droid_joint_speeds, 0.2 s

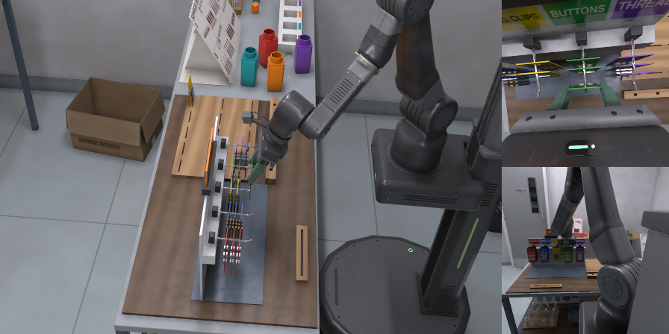R joints -37 33 103 -30 27 60, 529 213 194, 40 1 -92, 2 -100 0, 54. Torso joints 502. Base. Camera 491 1485 1375, 3 -73 -68, -100 -7 4

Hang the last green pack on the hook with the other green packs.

[0.08, 0.10, -0.15, 0.08, 0.02, -0.15, 0.55, 0.000, 0.000, 0.000, 0.00]
